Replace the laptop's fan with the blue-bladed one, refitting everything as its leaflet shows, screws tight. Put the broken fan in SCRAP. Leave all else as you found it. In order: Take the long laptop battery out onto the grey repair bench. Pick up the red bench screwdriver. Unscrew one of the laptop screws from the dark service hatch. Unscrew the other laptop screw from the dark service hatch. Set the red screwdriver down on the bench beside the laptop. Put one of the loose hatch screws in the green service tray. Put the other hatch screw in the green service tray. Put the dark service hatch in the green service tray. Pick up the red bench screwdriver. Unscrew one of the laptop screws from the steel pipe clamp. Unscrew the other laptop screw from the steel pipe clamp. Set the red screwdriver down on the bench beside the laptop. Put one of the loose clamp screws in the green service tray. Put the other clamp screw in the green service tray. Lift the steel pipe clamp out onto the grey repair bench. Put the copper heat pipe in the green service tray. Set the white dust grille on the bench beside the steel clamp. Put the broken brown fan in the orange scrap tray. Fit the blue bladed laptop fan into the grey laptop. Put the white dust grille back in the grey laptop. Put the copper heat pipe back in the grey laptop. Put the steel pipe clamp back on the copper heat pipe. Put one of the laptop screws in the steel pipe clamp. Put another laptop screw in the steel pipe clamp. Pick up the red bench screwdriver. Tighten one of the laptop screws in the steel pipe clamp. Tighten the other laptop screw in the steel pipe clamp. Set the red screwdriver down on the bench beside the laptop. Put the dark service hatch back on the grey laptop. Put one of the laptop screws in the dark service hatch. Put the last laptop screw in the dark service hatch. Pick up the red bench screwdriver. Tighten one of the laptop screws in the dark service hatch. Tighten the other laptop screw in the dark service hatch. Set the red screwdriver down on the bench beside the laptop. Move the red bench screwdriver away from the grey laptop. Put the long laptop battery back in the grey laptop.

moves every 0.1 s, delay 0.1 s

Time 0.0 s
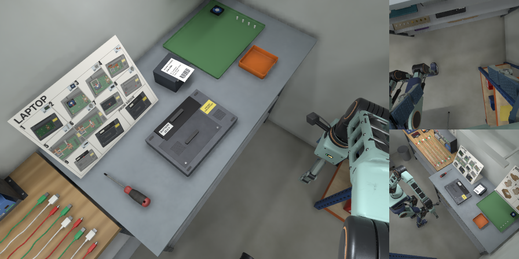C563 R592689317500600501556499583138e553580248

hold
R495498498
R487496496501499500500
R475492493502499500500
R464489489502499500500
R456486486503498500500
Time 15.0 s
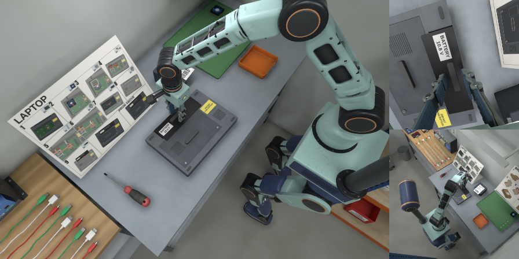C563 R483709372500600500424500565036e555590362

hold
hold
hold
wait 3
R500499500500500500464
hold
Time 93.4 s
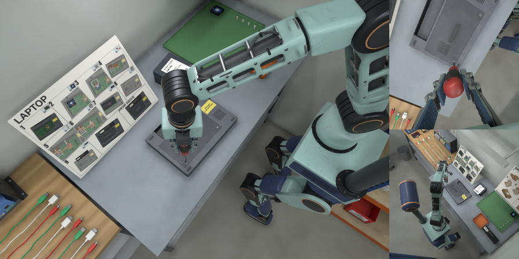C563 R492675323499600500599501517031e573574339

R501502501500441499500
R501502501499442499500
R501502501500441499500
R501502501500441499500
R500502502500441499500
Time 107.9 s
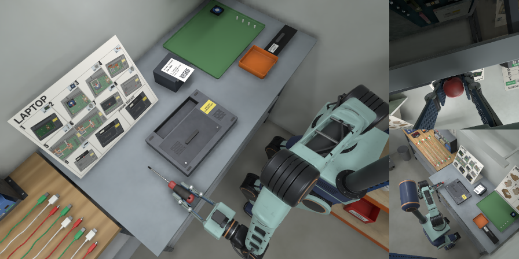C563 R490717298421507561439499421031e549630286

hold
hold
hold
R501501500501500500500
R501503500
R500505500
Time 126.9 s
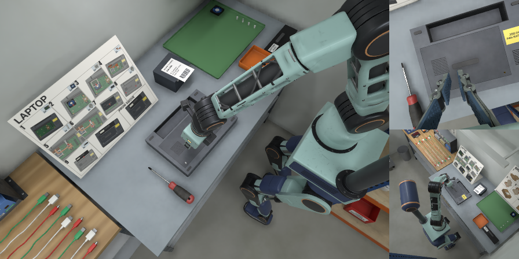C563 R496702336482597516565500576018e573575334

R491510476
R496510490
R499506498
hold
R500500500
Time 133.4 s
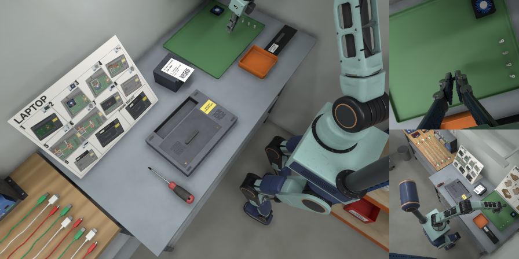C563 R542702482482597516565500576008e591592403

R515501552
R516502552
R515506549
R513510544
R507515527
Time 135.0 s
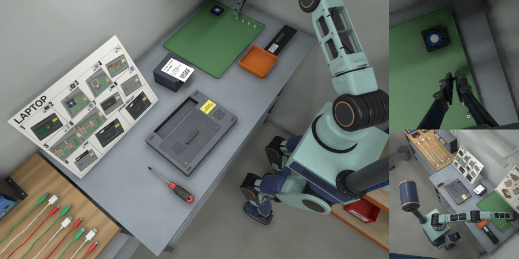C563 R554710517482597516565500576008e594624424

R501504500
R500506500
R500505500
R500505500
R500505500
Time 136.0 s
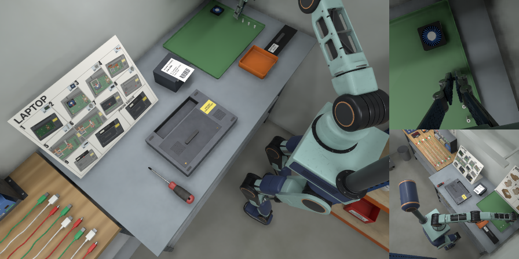C563 R554714517482597516565500576008e594626424

hold
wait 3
R500500500500500500514
R500500500500500500510
hold
hold
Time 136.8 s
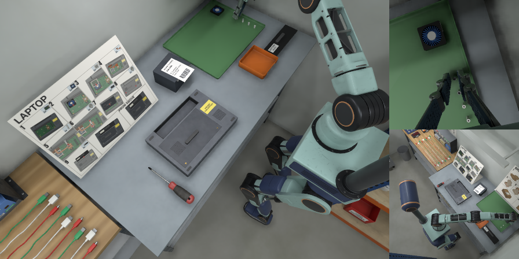C563 R555714517482597516565500576018e594626424

hold
R500493500
R500483500500500500518
R497475491500498500500
R492472476500495500500
R487478462500491499500
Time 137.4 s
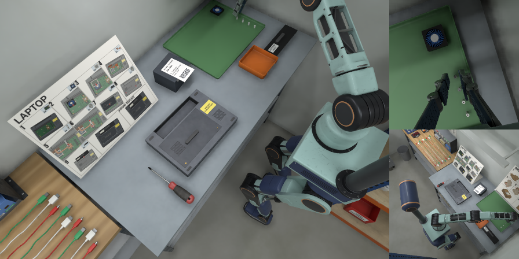C563 R554708515482597516564500577030e594621423

R484489453500487497500
R483497449500485497500
R482499447499485497500
R484499448499486497500
R483501448499486497500
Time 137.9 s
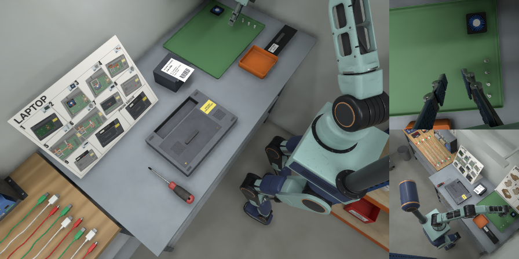C563 R545701490482598513545497589036e594598409

R482500448499486497500
R483500448499486498500
R483500447499486498500
R483500447499486497500
R482500449500486497500
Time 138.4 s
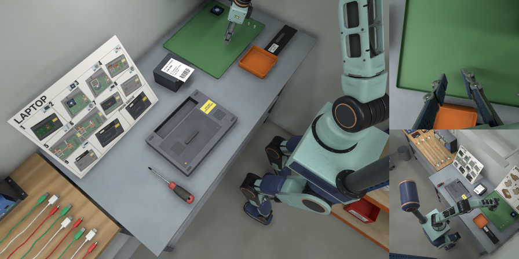C563 R536702462484598508520495598036e592586397

R482500449500486497500
R483500449499486497500
R483500448499486497500
R483500448499486498500
R483500448500486498500
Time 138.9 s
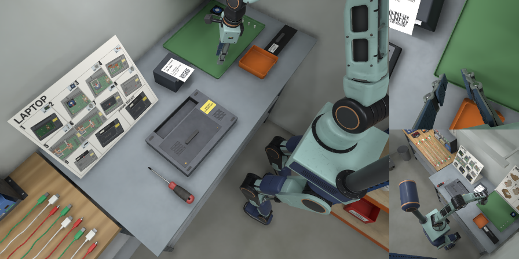C563 R526702434488599505493494600036e589579385

R483500448500486497500
R483500448499487497500
R483500449499487498500
R483500449500486498500
R482500448500486497500
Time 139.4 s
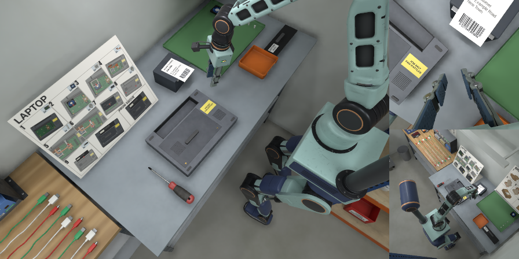C563 R517702406491600502468495595036e585576375

R482500448500486497500
R483500449499486498500
R483500448499486498500
R483500448500486498500
R483500448500486497500
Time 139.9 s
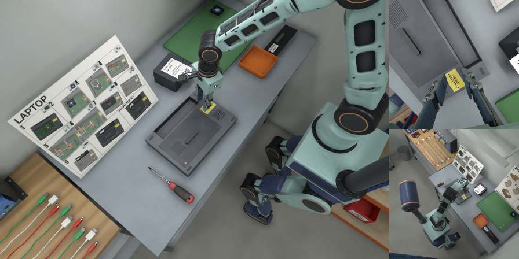C563 R507702377495600501444497583036e578576367

R483501450500486497500
R483502452499485498500
R487505462499488499500
R492508477
R496508489500499500500
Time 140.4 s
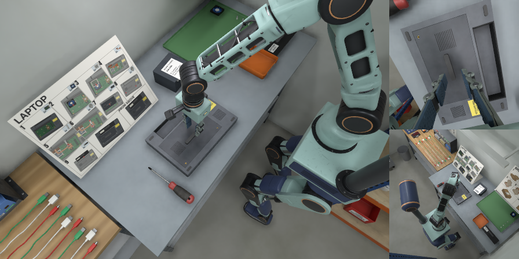C563 R499703352500600500425500566036e568580361

hold
hold
hold
R500501500
R501505500
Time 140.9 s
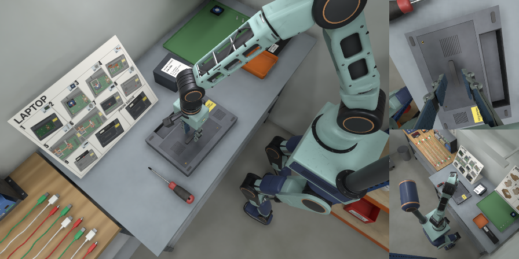C563 R498705349500600500424500565036e566581360

R501510501
R501511501
R500510501
R500506500
hold
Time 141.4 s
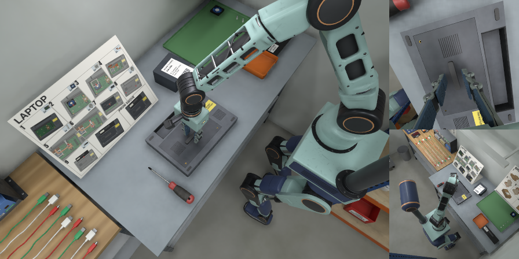C563 R498709349500600500424500565036e564583361

hold
R500500501500500500464
hold
R500500500
hold
hold
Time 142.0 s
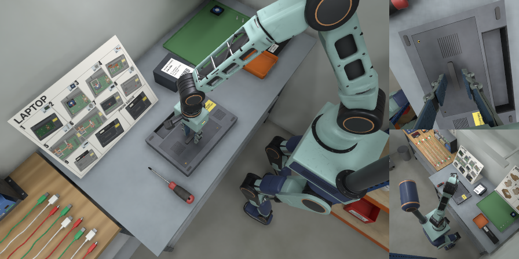C563 R498710349500600500424500565036e564583361

hold
hold
hold
hold
hold
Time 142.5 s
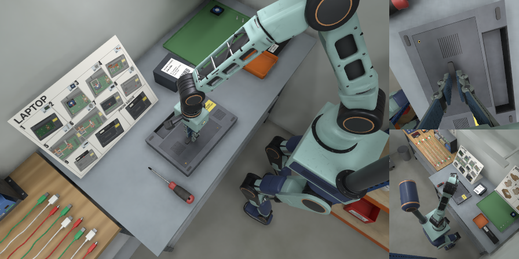C563 R498710349500600500424500565012e564583361

hold
hold
R500489500
R501477502
R503467510
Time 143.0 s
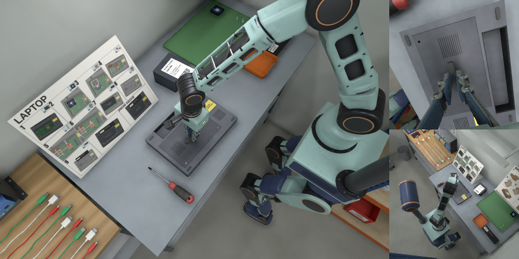C563 R498708349500600500424500565012e565582361

R506465520
R510474534
R513486546
R515496552
R515500552500499499500
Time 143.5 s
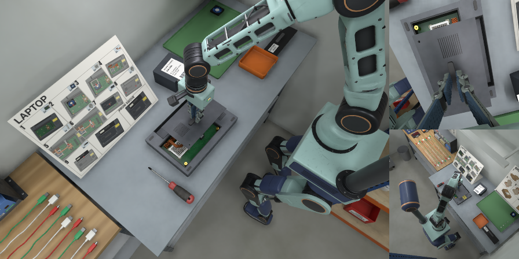C563 R502694363499600500424500565012e576576364

R515500552
R515500552500499500500
R515500551
R515500553
R515500552
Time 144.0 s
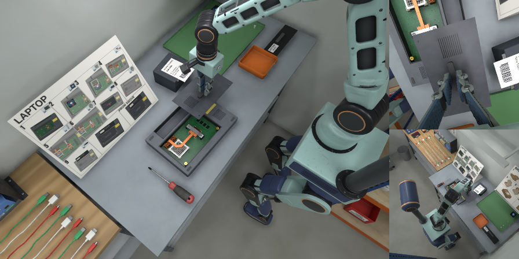C563 R510694392500600499423500564012e582576373

R516500553501499500500
R515500551
R515500552
R515500553
R515500552500499500500
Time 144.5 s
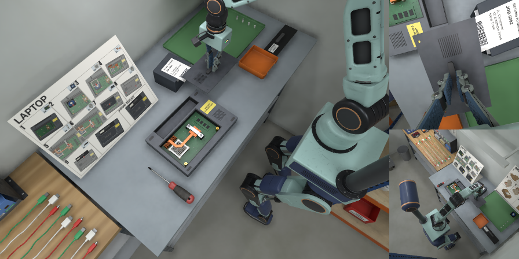C563 R519694420500600500422500563012e586580384

R515500552e507514525
R515502552e506516525
R515509550501499500500e503519525
R513518544
R508531531
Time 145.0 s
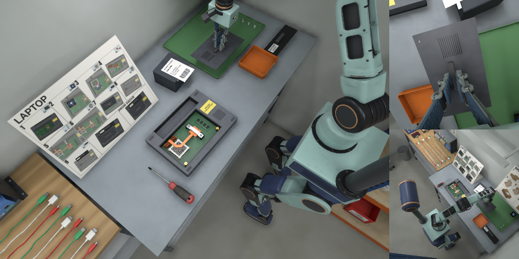C563 R527695448500600499421501562012e588588397

R504539515
R501533504
R500522499
R499511499
hold
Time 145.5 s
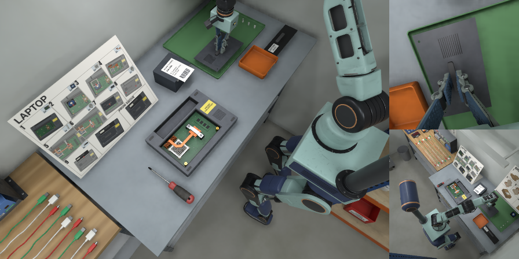C563 R530711457500600500421500562012e586598405

R500499500
hold
hold
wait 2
R499502500
R499503500
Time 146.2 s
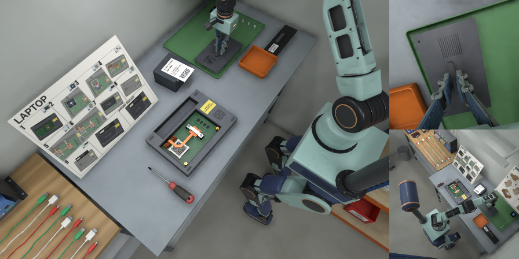C563 R530712457500600500421500562012e586598406

R500503500
R501503500
R500504500
R500505500
R500505499
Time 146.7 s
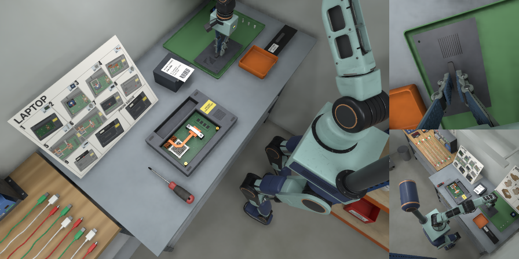C563 R530714457500600500421500562012e585599406

R500504499
R500504500
R500504500
R500499500
hold
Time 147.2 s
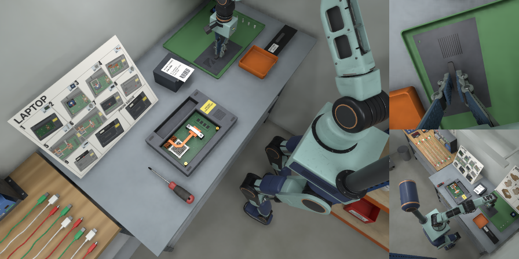C563 R530716457500600500421500562012e585600407

hold
hold
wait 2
R500500500500500500524
hold
hold
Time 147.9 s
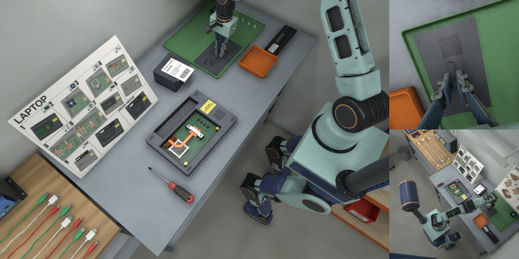C563 R530716457500600500421500562015e585600407

hold
hold
hold
R501498500500500500516
R501489500
R500477500
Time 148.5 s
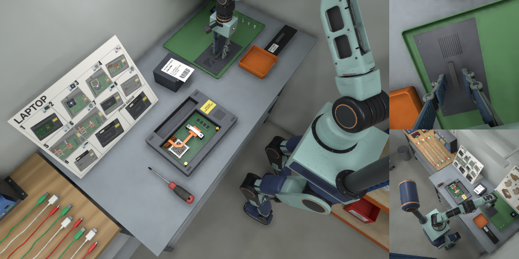C563 R530716457500600500421500562037e585599407

R500463500
R499453498501499500500
R496453486503493498500
R492459472506486496500
R488473460508481493500
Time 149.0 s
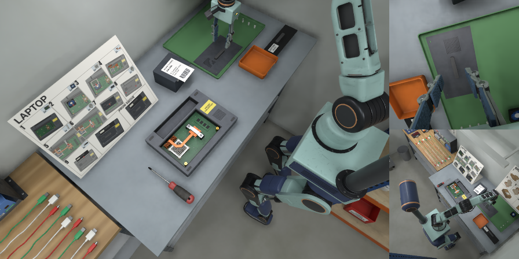C563 R529696454501600502419499558052e588590399

R486484452510477491500
R484493448510476490500
R485497448509477489500
R485500448509481489500
R485501448510485491500
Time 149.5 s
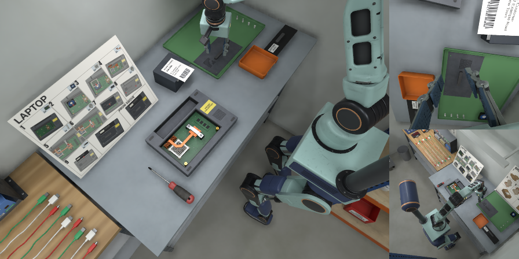C563 R521687429511597523402506521052e584579380

R484501448510488492500
R484501448510490494500
R485502449511493496500
R485501448511495497500
R484501447512496499500
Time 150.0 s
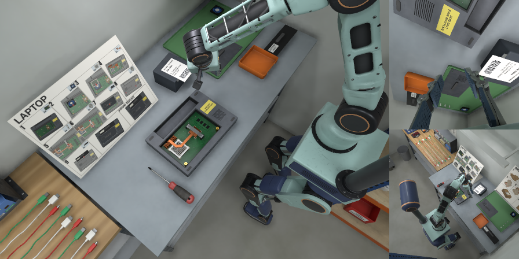C563 R513688400517588545402518502052e574577365

R483502447512497501500
R484502448512499503500
R484502448512499504500
R484502448512499506500
R484502448512499508500
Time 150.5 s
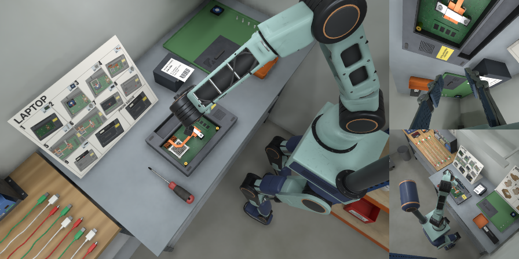C563 R504689372512576564401515501052e561582350

R485503448512497510500e480518466
R485505447512495510500
R485506447512493510500
R486507447513490510500
R487509447513486510500
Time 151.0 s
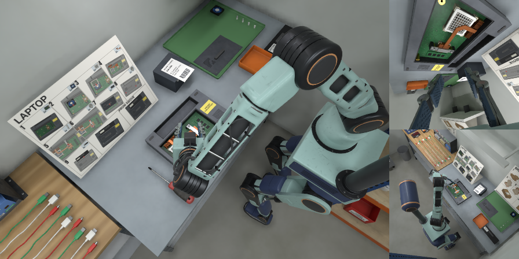C563 R496691343496560580400498496052e551593330

R488511447513482510500
R490514448515478509500
R492518448517473508500
R495522452518469507500
R498524458519467505500e506531460
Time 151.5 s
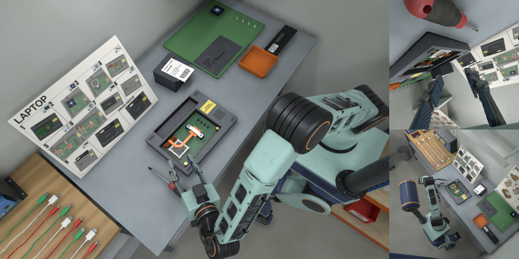C563 R490698314457532584410487459052e549608303

R500521469517472503500
R502517480513479502500
R502509490508488501500
R501505495504494500500
R500502498501497500500
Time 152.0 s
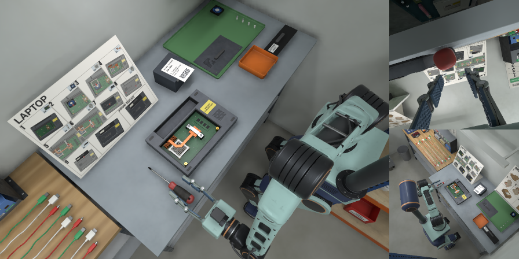C563 R490707299423508563437499422052e552621288

hold
hold
hold
R500507501
R500515501
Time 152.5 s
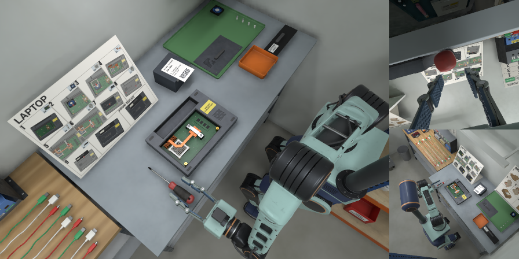C563 R490708299421507561439500421052e552621287

R499520500
R499520500
R500517500
R500514500
R501508500
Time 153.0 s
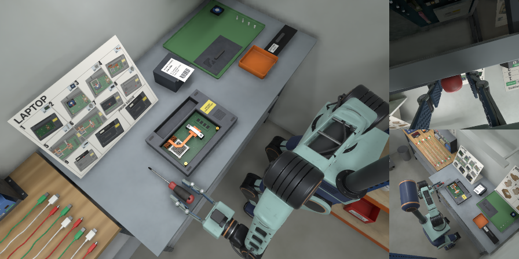C563 R489717299421507561439500421052e550629285

hold
R500500500
R500500500500500500460
R500500500500500500460
R500500500500500500460
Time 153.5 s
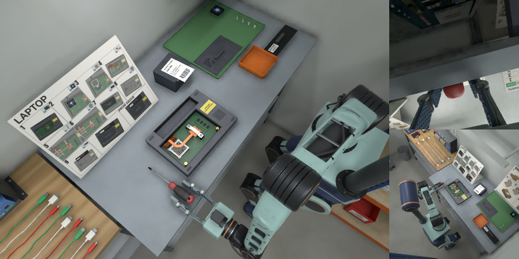C563 R490719299421507561439500421051e550631284

R500500500500500500460
R500500500500500500468
hold
hold
hold
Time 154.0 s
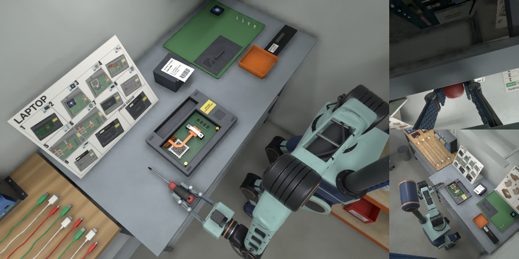C563 R490719299421507561439500421031e550631284

hold
hold
R499491500
R499481501501501498500
R499467505502501494500e502464516
R497458511504502488500
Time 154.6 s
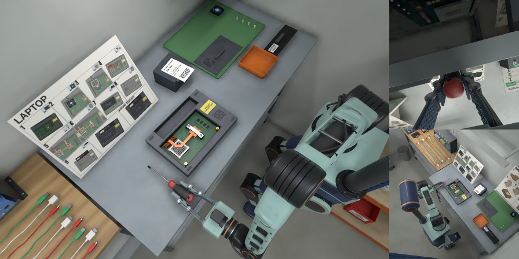C563 R489714299421509561439502421031e551627286

R494454522506503476500
R493457531505506467500
R498461538496516468500
R504465540486526475500
R509470535479534485500
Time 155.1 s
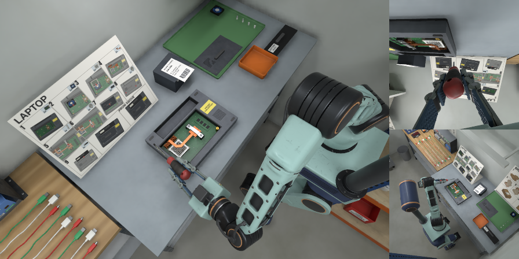C563 R488691314445543572435532431031e556595309

R513473532476540494500
R514477528477543502500
R513480525480543507500
R512483522483543511500
R512485520485544514500
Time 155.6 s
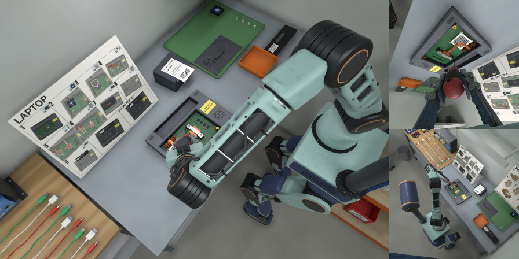C563 R494677330499576565402512484031e559585328

R511488517488544517500
R509489516491544518500
R508491515493544519500
R507492513495544519500
R506494511496544518500
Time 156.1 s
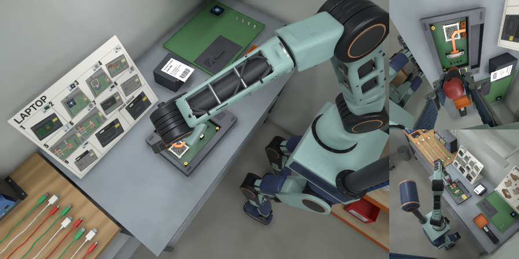C563 R499671338514590541423484562031e566578337

R505495511497545517500
R505496510498545516500
R505497509499545516500
R504498508499546515500
R504499508499547514500
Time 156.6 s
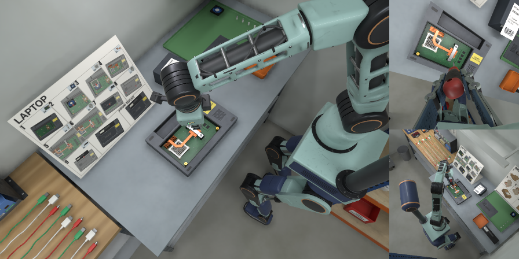C563 R502669344512596524502475597031e575573340

R504499508499547513500
R504499507499546511500
R503500506498547510500
R503500506498547510500
R503500506498547508500
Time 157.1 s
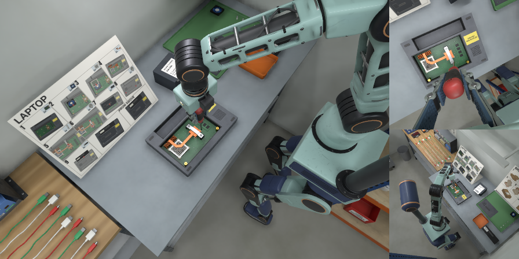C563 R504669348507599512581487558031e581570341

R503500506497547507500
R503500506497547506500
R503499506497548505500
R503500504498548504500
R501501504498548503500
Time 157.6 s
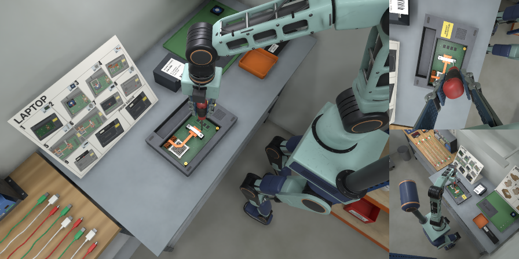C563 R506669351502600502596499472031e586568342

R501502502499546502500
R501504501499541501500
R500507500500531500500
R500509500500519500500
R500507500500509500500
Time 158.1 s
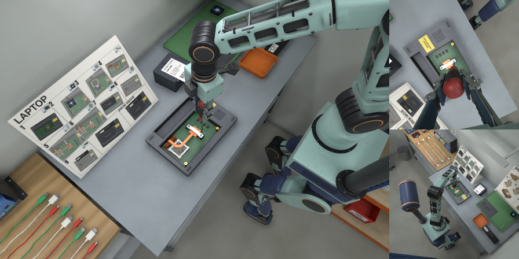C563 R506671352500600500554500416031e587568341

hold
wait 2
R500500500
R499502499
R499504499
R499505499
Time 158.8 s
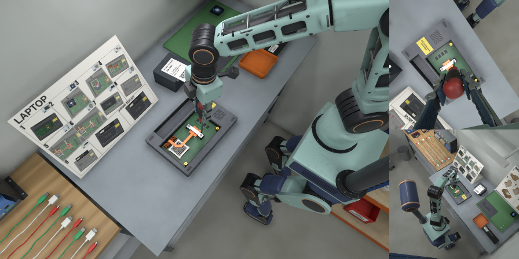C563 R506673352500600500550500413031e586568341

R500505500
R500505500
R500505500
R500505500
R500505500
